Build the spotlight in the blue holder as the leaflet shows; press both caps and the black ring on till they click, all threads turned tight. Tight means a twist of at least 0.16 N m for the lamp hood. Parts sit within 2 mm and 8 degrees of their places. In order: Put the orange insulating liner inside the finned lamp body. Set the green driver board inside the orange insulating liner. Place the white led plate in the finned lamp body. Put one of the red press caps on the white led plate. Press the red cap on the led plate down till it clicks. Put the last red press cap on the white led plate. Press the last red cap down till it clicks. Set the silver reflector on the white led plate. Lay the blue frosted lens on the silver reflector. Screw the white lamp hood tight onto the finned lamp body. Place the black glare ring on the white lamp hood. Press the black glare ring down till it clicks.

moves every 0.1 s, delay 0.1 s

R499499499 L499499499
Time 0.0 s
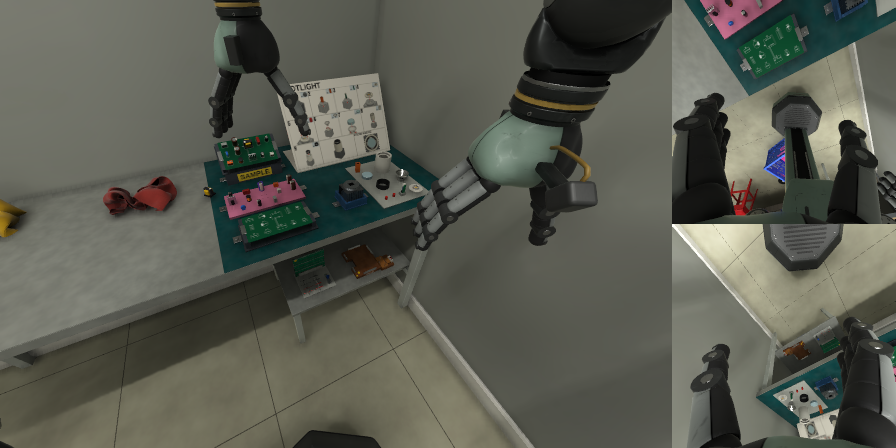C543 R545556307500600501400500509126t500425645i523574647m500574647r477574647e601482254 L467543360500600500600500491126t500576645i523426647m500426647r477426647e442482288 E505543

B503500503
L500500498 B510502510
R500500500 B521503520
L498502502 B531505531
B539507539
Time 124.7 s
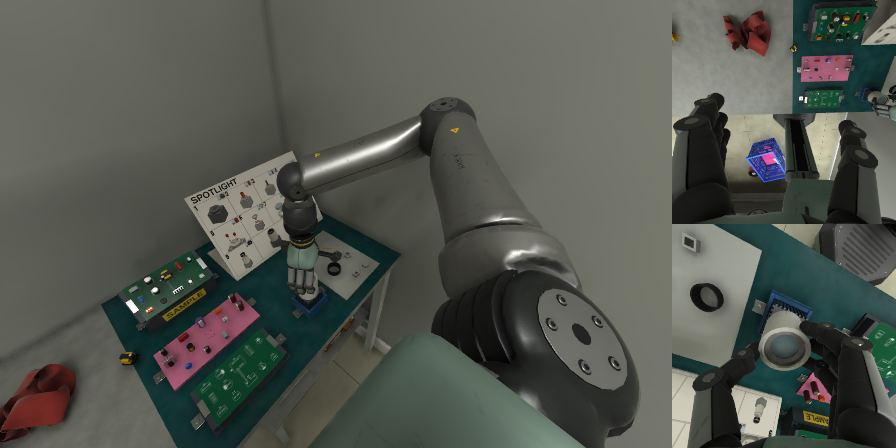C541 R479640356499600500474500403051t500466645i523526646m500535646r477526646e547539357 L379544291500600500572501569126t500576645i523426647m500426647r477426647e417482223 E456541

R499499498500525499500
R499499498500523500500
R500499498500523500500
R500499498500522500500
R499499498501522500500
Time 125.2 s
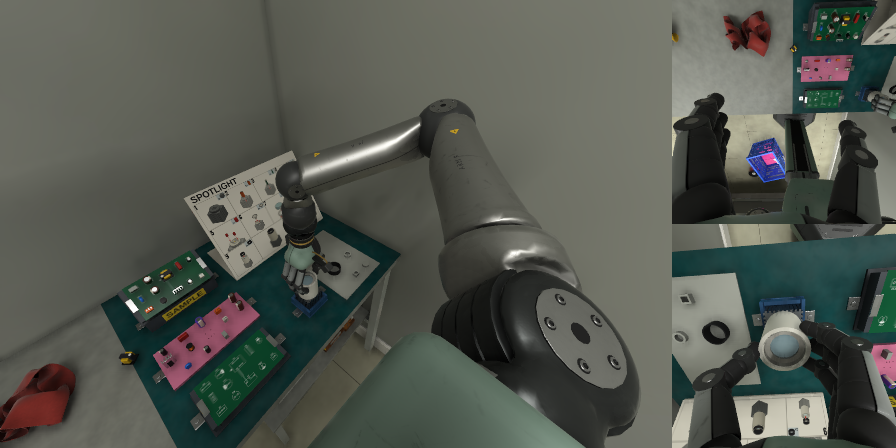C541 R479640356499600500433500425051t500466645i523526647m500535646r477526646e546539357 L379543291500600500572501569126t500576645i523426647m500426647r477426647e417482224 E456541

R499499498501522500500
R500499498500522500500
R500499499500523500500e496500500
R499499499500523499500
R499499498500523500500
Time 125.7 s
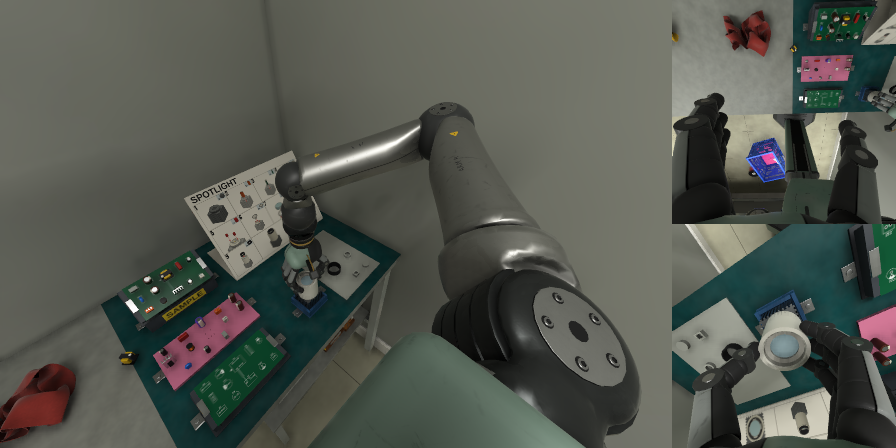C541 R479640356500600501409500460051t500466645i523526647m500535646r477525646e547541358 L379543291500600500572501569126t500576645i523426647m500426647r477426647e417483224 E456541

R499499498500522500500
R500499499500522500500
R499499499500522500500
R499499499500523500500
R499499499500522500500
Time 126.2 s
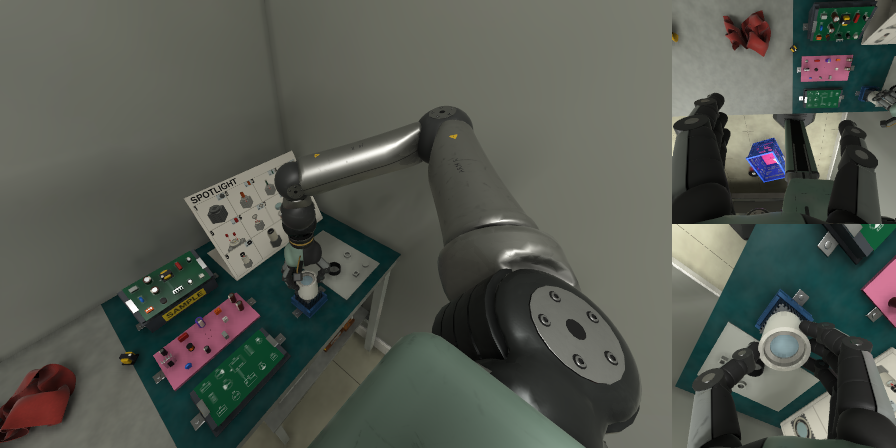C541 R478640356500600500400500500051t500466645i523526646m500535646r477525646e547542358 L379544291500600500572501569126t500576645i523426647m500426647r477426647e417482224 E456541

R499499499500517500500e496499500
R499499499500512500500
R499499498500509500500
R500499499500500500500
hold
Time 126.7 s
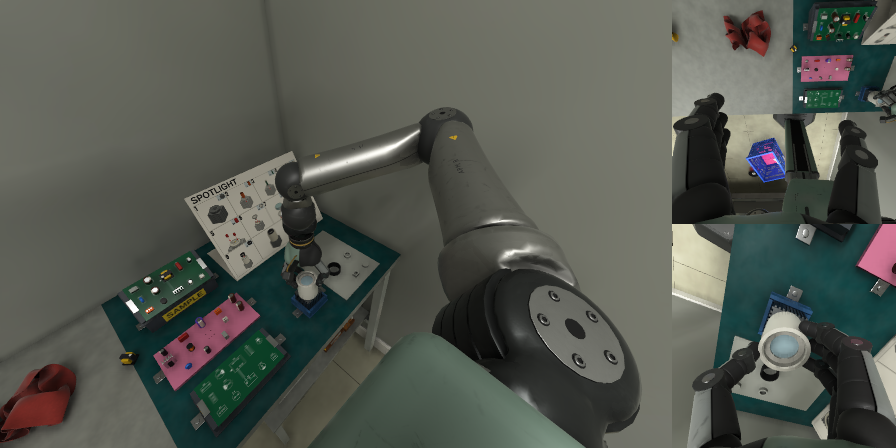C541 R479640356500600500403500524051t500466645i523525646m500534646r477525646e547543358 L379544291500600500572501569126t500576645i523426647m500426647r477426647e416483223 E456541

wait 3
Ri500489496m500487498r500489497
Rt500511498i500494499m500494500r500495499
Rt500499500i500499500m500500501r500500501
Ri500501500m500501500r500501500
hold
Rt500501500i500501500m500501500r500501500
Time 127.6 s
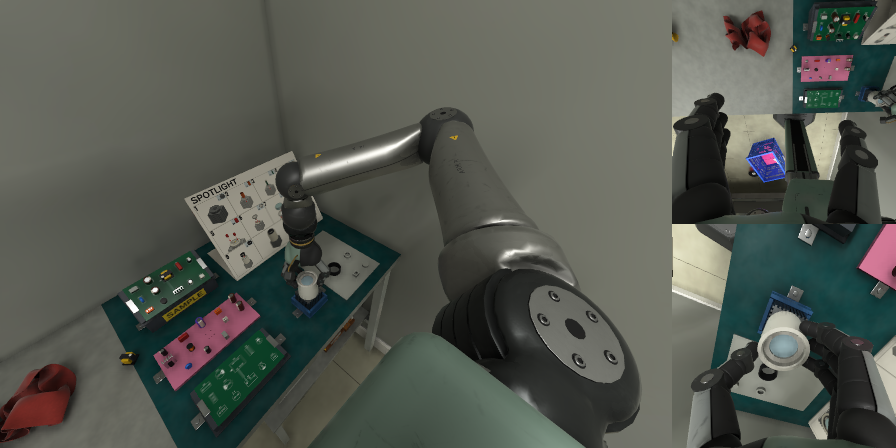C541 R479640356500600500402500521055t500463645i523527647m500536647r477526647e547543358 L379544291500600500572501569126t500576645i523426647m500426647r477426647e417483223 E456541

R500499498t500500499i500502500m500502500r500502500
Rt500496500i500506500m500505500r500507500
Rt500493500i500514500m500507500r500514500
Rt500492500i500512500m500505500r500513500
Rt500497500i500508500m500502500r500508500
Rt500501500i500502500m500499500
Rm500498500
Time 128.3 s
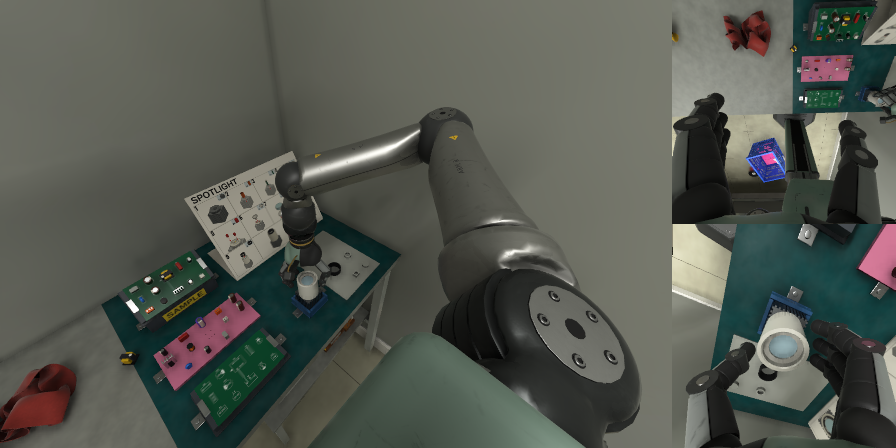C541 R479640356500600500402500521068t500456645i523539647m500542647r477540647e547543358 L379544291500600500572501569126t500576645i523426647m500426647r477426647e417482223 E456541

R500493499
R500485499e500491499
R503476503e504482497
R508470510e509480495
R515480521501500500500e515490496
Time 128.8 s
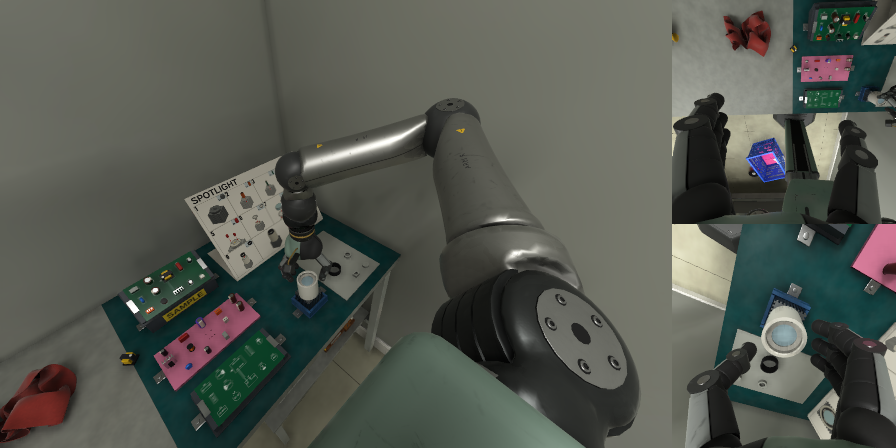C541 R480633357500600500402500521064t500458645i523539647m500540647r477540647e548539357 L379544291500600500572501569126t500576645i523426647m500426647r477426647e416482223 E456541

R523500533e519504498
R527516540500500501500e517512499
R527522542e515513499
R524525538501500501500e511515500
R521529531e506517501
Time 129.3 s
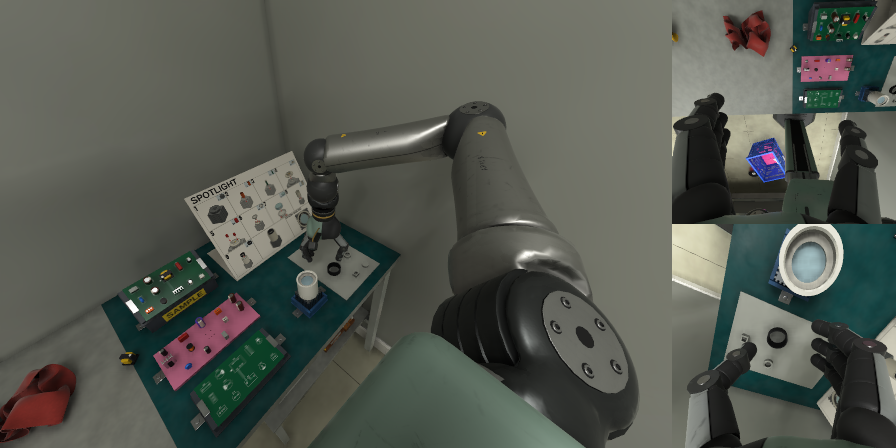C541 R492637377498600500402499521064t500458645i523539647m500540647r477540647e558540355 L379544291500600500572501569126t500576645i523426647m500426647r477426647e416482223 E456541

R515531520
R509532511502500500500
R503528504
R501521499
R500512498
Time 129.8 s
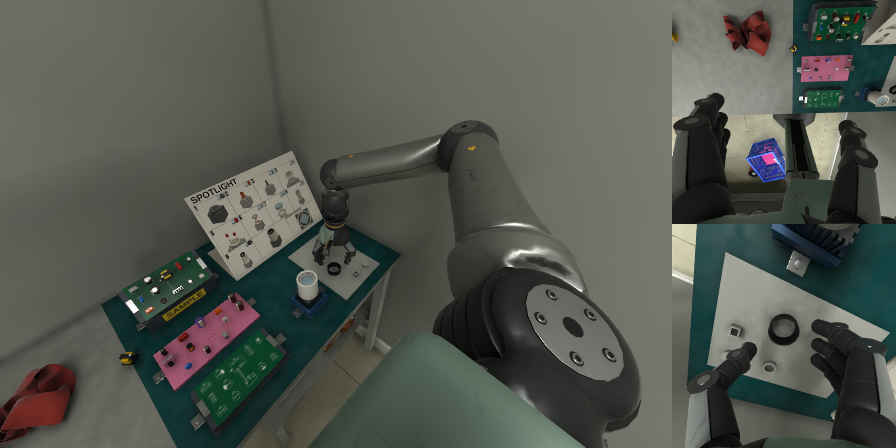C541 R498654385498600501402498521064t500458645i523539647m500540647r477540647e559548356 L379544290500600500572501569126t500576645i523426647m500426647r477426647e417482223 E456541

R500507498
hold
R500500499
hold
hold
hold
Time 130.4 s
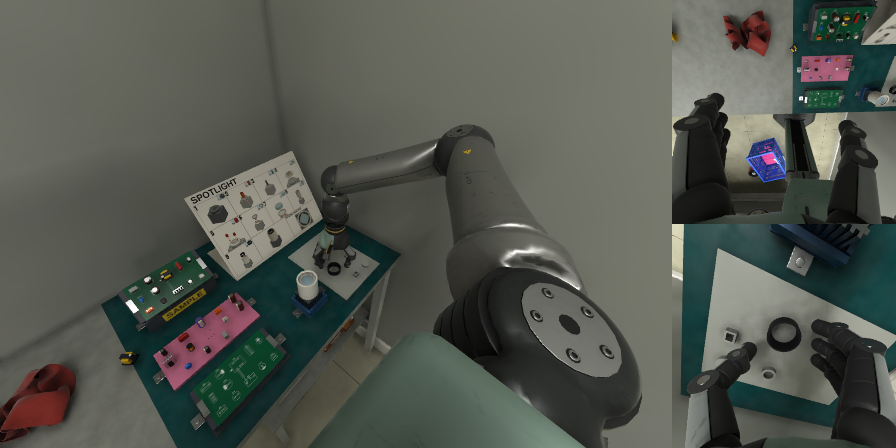C541 R498657385498600502402498521064t500458645i523539647m500540647r477540647e558549357 L379544291500600500572501569126t500576645i523426647m500426647r477426647e417482223 E456541

R499503498t500502500i500498500m500498500r500498500
R499508497500500501500t500503500
R499509497t500511499i500495500m500495500r500494500
R500508498t500502500i500498500m500498500r500498500e498509501
R500504499500500500500t500509499i500495499m500495499r500495499e497509500
R501502499t500497501i500501500m500500499r500501500e498504501
